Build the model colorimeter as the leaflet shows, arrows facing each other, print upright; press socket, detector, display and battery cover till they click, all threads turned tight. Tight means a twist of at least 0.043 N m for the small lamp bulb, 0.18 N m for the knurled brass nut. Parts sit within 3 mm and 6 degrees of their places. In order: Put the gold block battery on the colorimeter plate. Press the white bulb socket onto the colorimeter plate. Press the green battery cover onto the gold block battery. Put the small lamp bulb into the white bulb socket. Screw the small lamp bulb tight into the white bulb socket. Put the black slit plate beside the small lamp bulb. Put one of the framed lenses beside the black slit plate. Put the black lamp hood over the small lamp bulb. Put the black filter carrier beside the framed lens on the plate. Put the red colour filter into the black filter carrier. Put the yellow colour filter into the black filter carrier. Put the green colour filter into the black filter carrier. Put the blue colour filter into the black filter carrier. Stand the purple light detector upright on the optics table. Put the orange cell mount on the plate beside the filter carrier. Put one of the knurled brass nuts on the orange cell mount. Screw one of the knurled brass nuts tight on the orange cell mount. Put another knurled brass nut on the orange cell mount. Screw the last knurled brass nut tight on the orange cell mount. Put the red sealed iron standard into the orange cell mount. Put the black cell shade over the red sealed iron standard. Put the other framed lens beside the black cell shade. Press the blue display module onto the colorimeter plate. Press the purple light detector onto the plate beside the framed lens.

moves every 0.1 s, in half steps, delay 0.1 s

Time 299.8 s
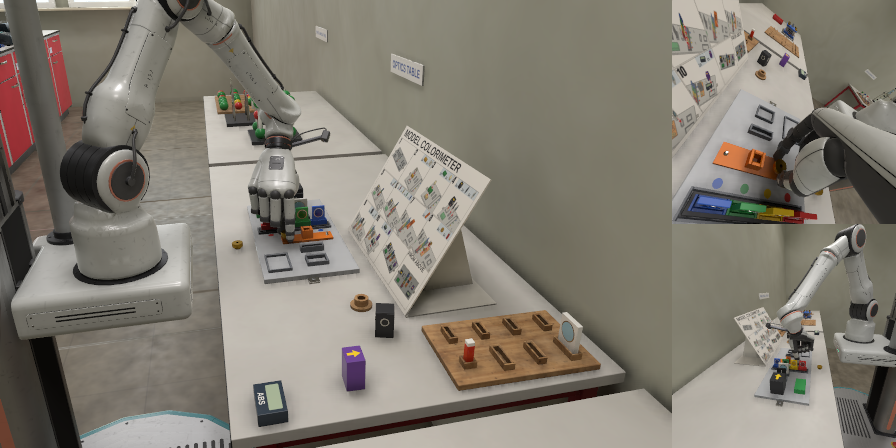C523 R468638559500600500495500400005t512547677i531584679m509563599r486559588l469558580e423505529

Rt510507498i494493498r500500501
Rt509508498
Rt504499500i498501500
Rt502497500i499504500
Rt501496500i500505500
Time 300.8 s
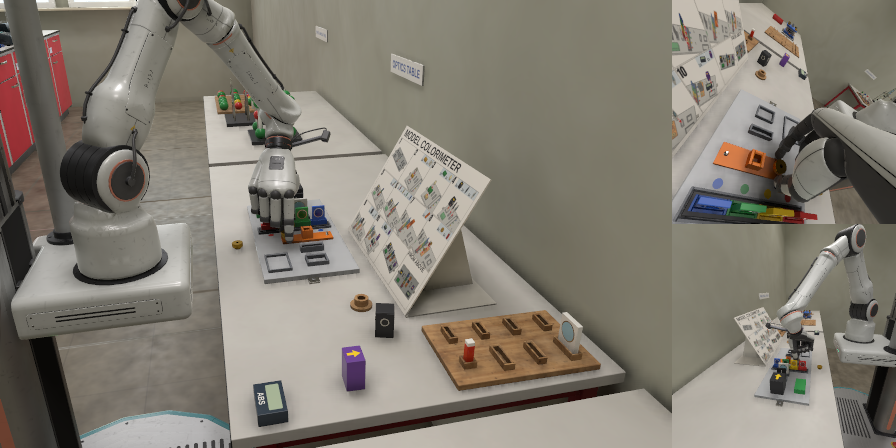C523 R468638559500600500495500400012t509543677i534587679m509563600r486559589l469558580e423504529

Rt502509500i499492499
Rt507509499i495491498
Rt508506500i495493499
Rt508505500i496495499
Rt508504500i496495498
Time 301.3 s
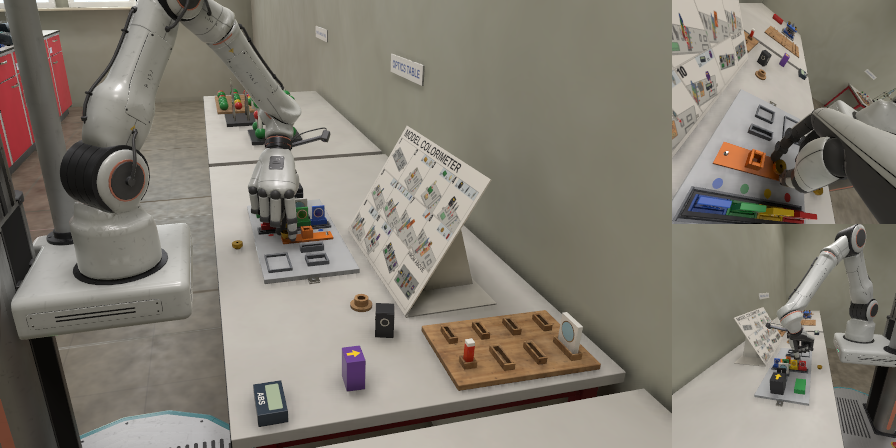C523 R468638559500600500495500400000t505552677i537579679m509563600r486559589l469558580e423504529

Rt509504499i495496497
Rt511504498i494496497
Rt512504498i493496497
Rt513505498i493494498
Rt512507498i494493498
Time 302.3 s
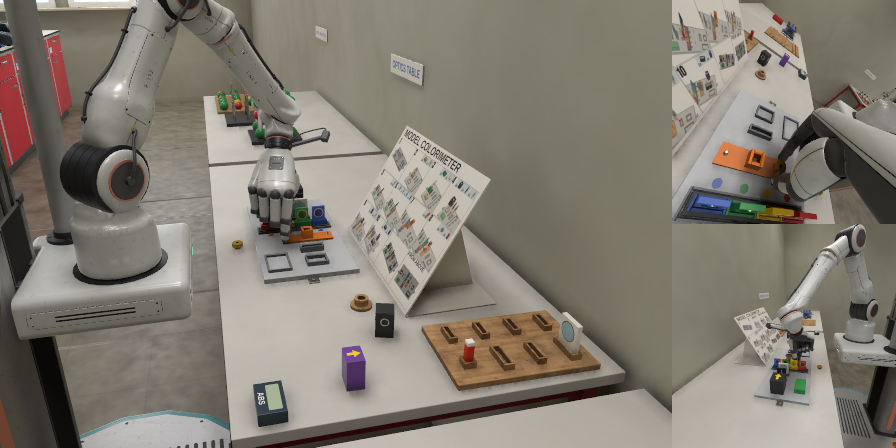C523 R468638559500600500495500400012t521542677i522588679m509563600r486559589l469558580e423504529

Rt492500500i508501500
Rt486504500i514496500
Rt484508500i514493500
Rt490509500i509492500
Rt499509500i502492499
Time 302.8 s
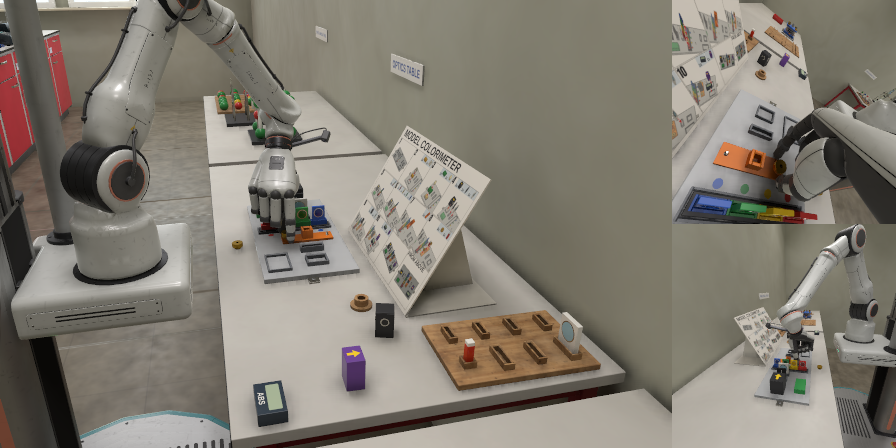C523 R468638559500600500495500400009t506544677i537586679m509563600r486559589l469558580e423504529

Rt505509499i496491498
Rt508509499i495491498
Rt508505500i496495499
Ri496495498
Rt509504499i495496498
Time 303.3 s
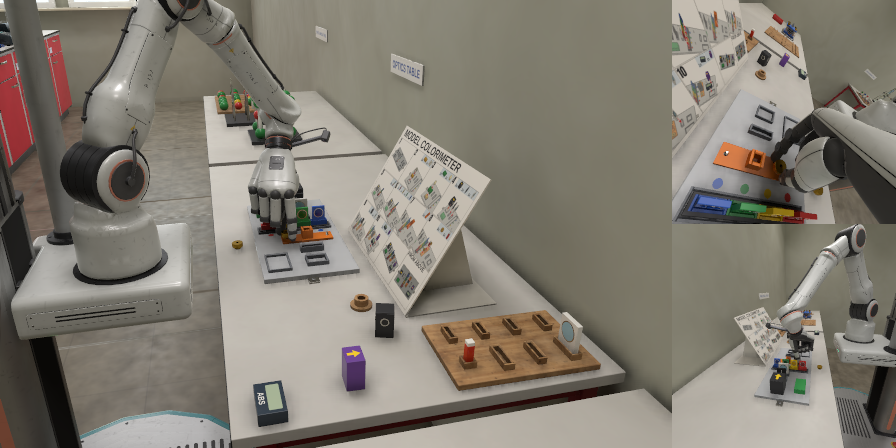C523 R468638559500600500495500400000t505552677i537578679m509563600r486559589l469558580e423504529

Rt510504498i494496497
Rt512504498i494496497
Rt512505498i493495497
Rt512507498i493494498
Rt511508498i494493498
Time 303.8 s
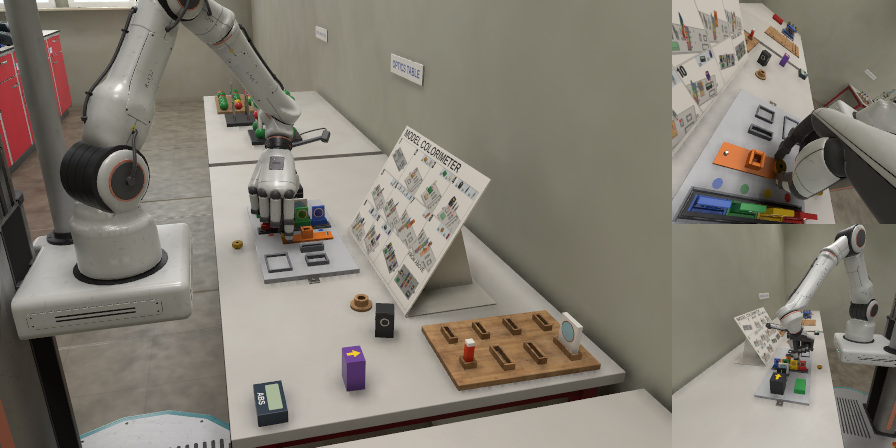C523 R468638559500600500495500400008t514545677i528585679m509563600r486559589l469558580e423505529

Rt509509498
Rt503499500i498501500
Rt502496500i500504500
Rt500496500i501504500
Rt495498500i506502500
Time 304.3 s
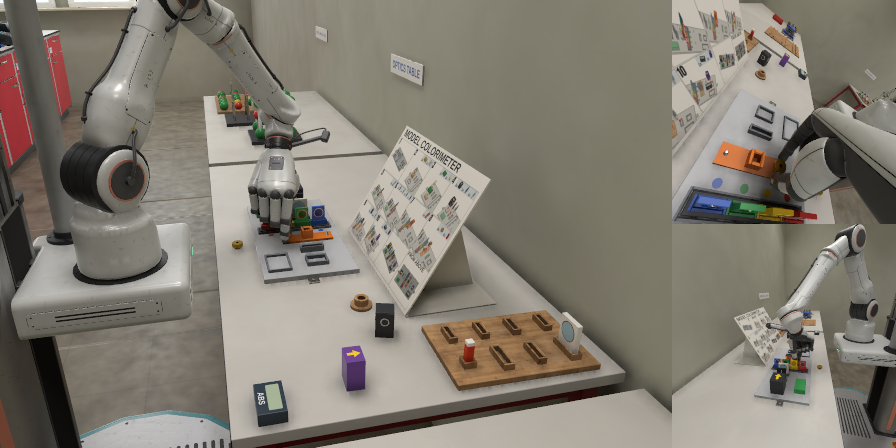C523 R468638559500600500495500400013t521541677i522588679m510563600r486559589l469558580e423504529

Rt488502500i512498500
Rt484507500i515494500
Rt487509499i512492499
Rt495509499i504492499
Rt503509499i497492498
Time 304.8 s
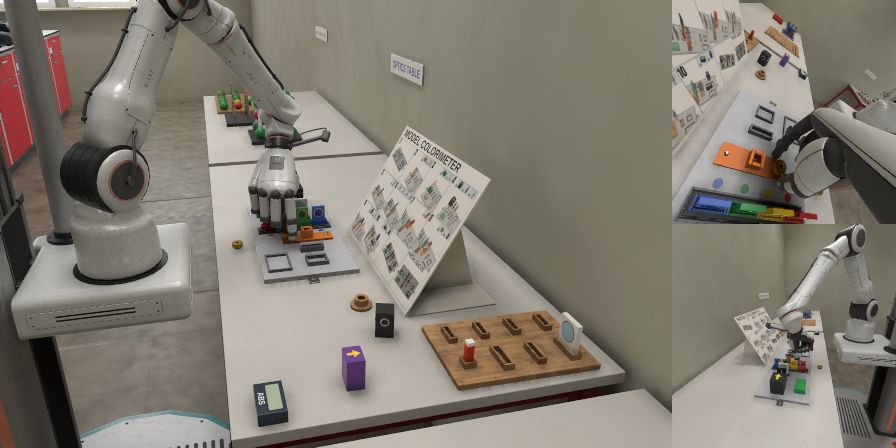C523 R468638559500600500495500400006t504546677i539584679m509563600r486559589l469558580e423504529

Rt507509499i494491498
Rt508505500i496494499
Ri497495499
Rt508504499i496496498
Rt510504499i495496498
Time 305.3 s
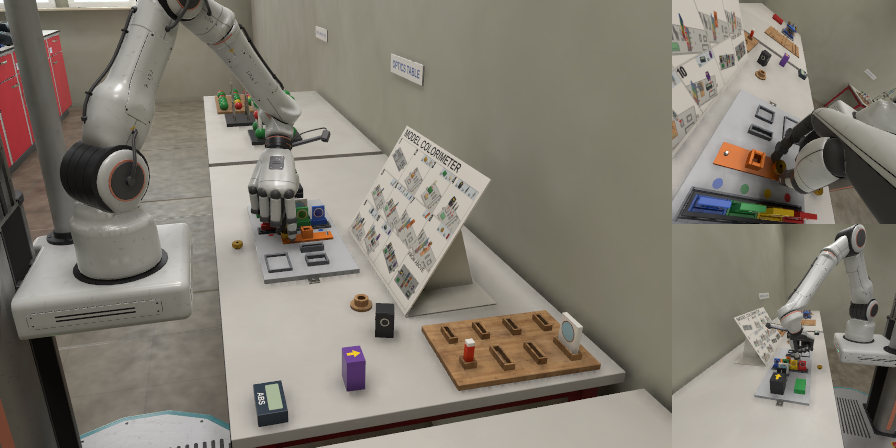C523 R468638559500600500495500400000t506551677i536579679m509563600r486559589l469558580e423504529

Rt511504499i494496498
Rt512504499i493496498
Rt512506498i493495497
Rt512507498i494494497
Rt511509498i496492498
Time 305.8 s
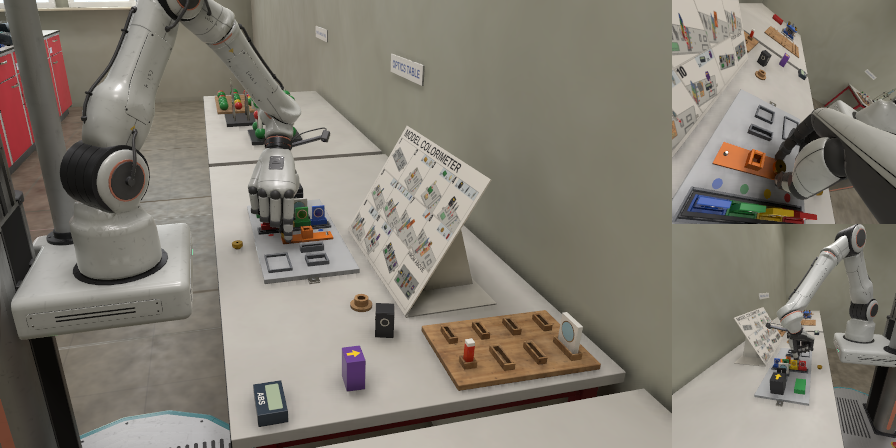C523 R468638559500600500495500400008t513545677i528585679m509563600r486559589l469558580e423504529

Rt505500500i497500500
Rt503497500i499503500
Rt501496499i499504499
Rt498497499i503503499
Rt490500500i509500500
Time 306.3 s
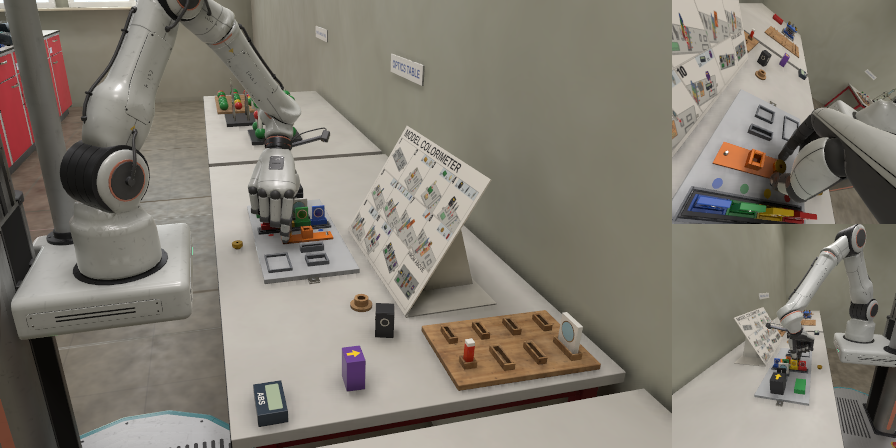C523 R468638559500600500495500400014t521541677i522589678m510563600r486559589l469558580e423504529

Rt484505500i514496500
Rt485509500i514492500
Rt492509500i508492500
Rt500509500i500492500
Rt506509499i495491498
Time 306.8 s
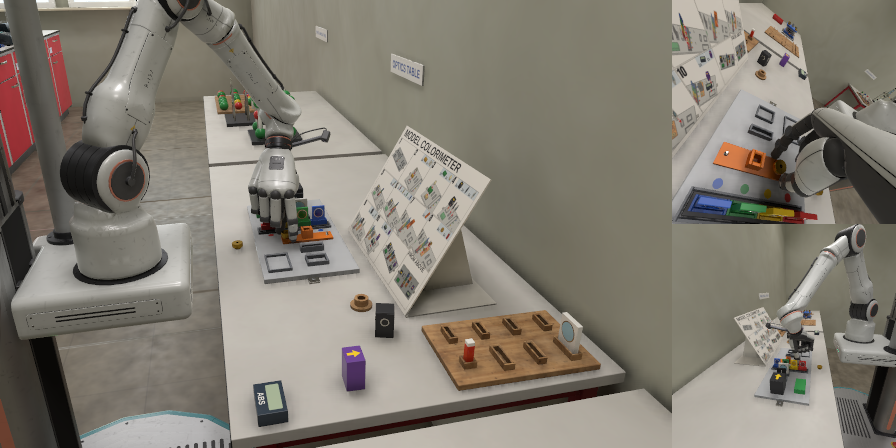C523 R468638559500600500495500400004t503548677i540582678m509563600r486559589l469558580e423504529

Rt508509499i495491498
Rt508504500i496495499
Ri496496498
Rt509503499i495496497
Rt510504498i494496497
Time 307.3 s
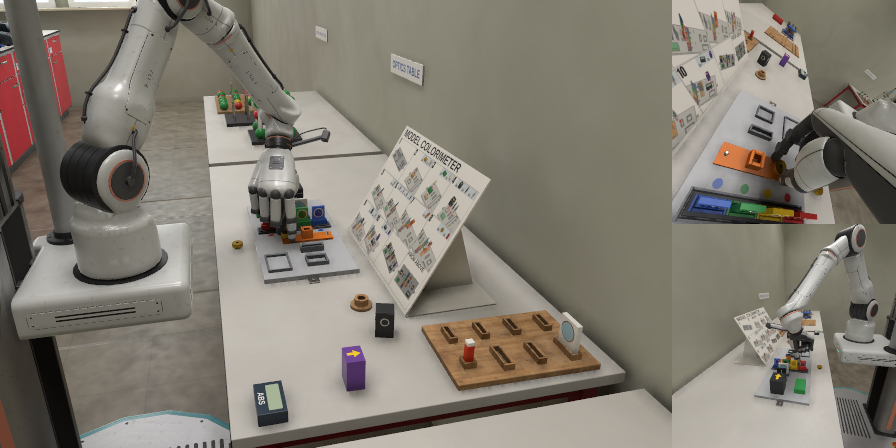C523 R468638559500600500495500400000t506551677i536579679m509563600r486559589l469558580e423504529

Rt512504498i494496498
Rt512505498i493495498
Rt512507498i494494498
Rt511508498i495493498
hold
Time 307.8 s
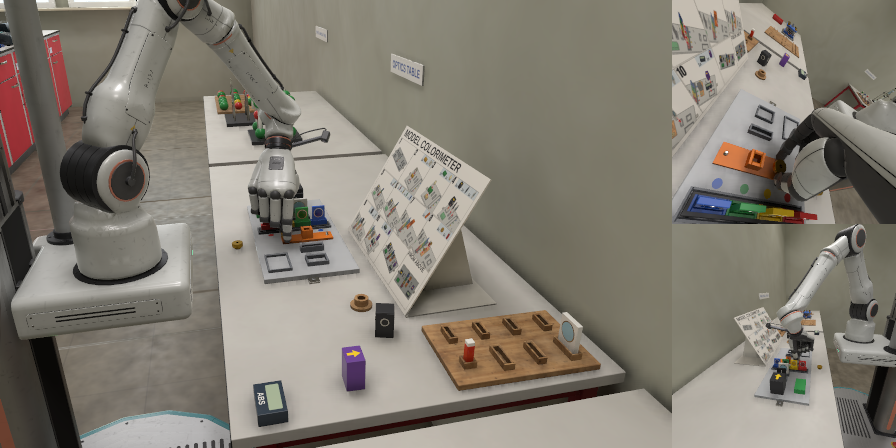C523 R468638559500600500495500400008t515544677i526585679m509563600r486559589l469558580e423505529

Rt504499500i498502500
Rt502496500i499505500
Rt500496499i501504499
Rt494499500i507502500
Rt487503500i513497500
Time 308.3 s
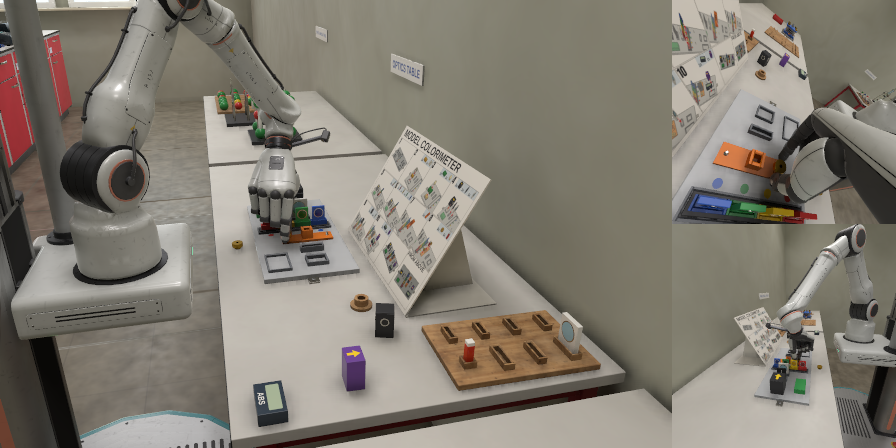C523 R468638559500600500495500400014t521541677i522589679m510563600r486559589l469558580e423504529

Rt484508500i515493500
Rt488509500i510492500
Rt497509499i503492499
Rt504509499i497491498
Rt508509499i495491498
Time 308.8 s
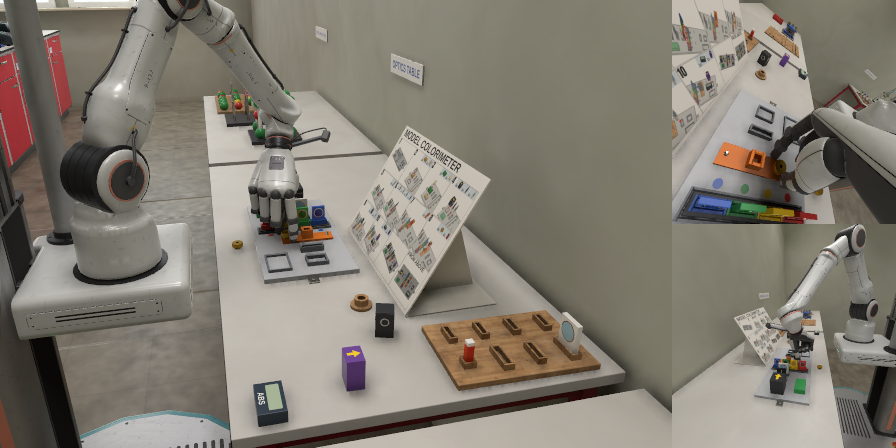C523 R468638559500600500495500400001t503550677i540581679m509563600r486559589l469558580e423504529

Rt508505500i496494499
Rt508504500i496495499
Rt509504500i496496498
Rt509504499i494496497
Rt511504498i494496497
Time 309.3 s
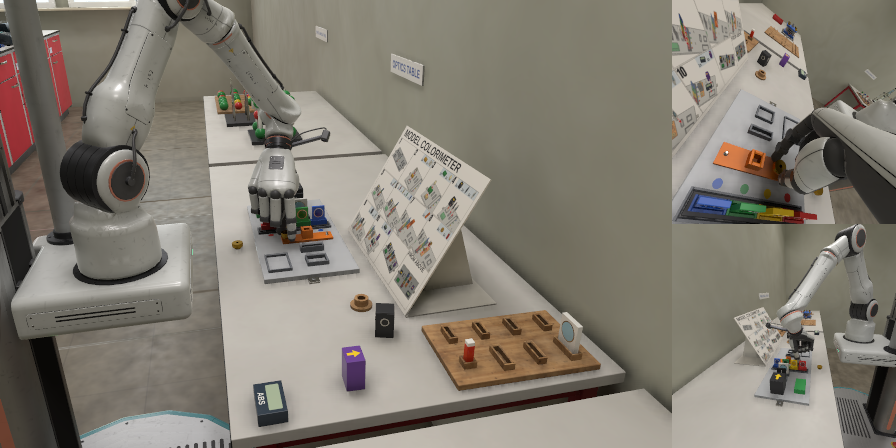C523 R468638559500600500495500400001t507550677i535580679m509563600r486559589l469558580e423504529

Rt512505498i493495497
Rt512506498i493494498
Rt511507498i494493498
Rt510509498
Rt505500500i498501500
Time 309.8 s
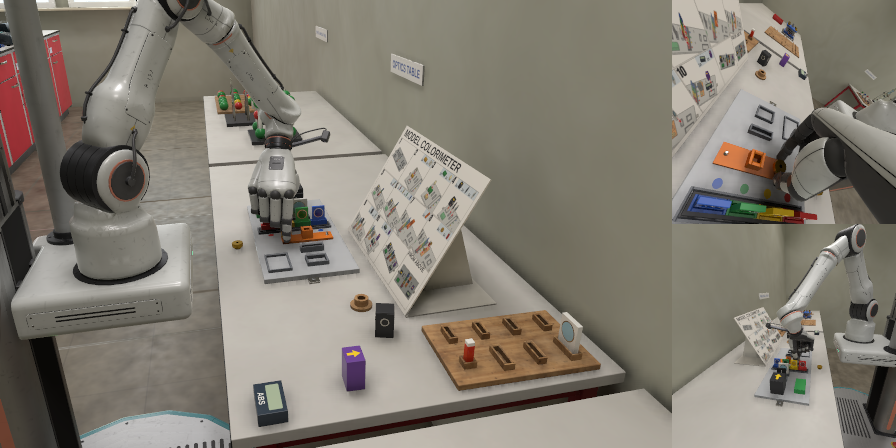C523 R468638559500600500495500400009t518544677i524585679m509563600r486559589l469558580e423504529

Rt503497500i499504500
Rt502496499i500504499
Rt496498499i504503499
Rt489501500i511499500
Rt484506500i514495500
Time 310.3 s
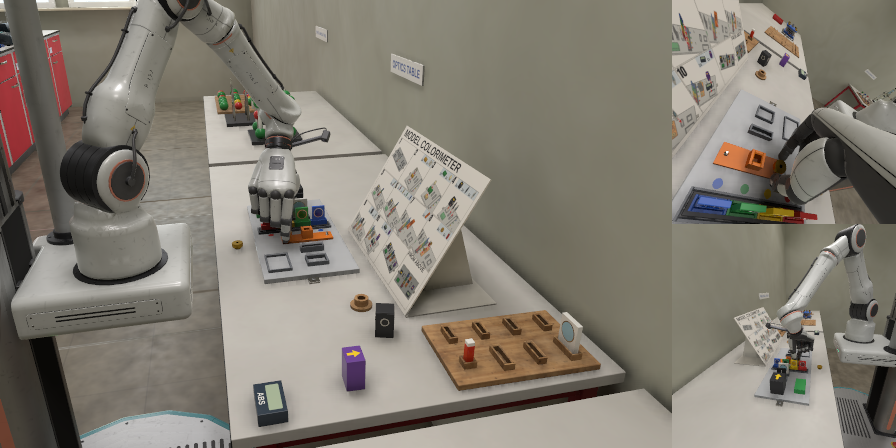C523 R468638559500600500495500400015t520540677i524589678m509563600r486559589l469558580e423504529

Rt486509500i513492500
Rt494509500i506492500
Rt502509500i499492499
Rt507509499i495491498
Rt508506500i495493499
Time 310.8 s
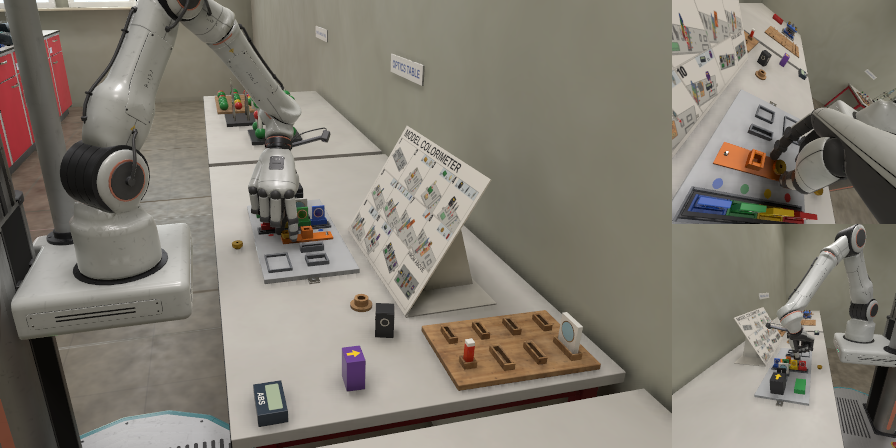C523 R468638559500600500495500400000t504551677i539579678m509563600r486559589l469558580e423504529

Rt508505500i496495499
Rt508504500i496495498
Rt509504499i495496497
Rt510504498i494496497
Rt511505498i493496497
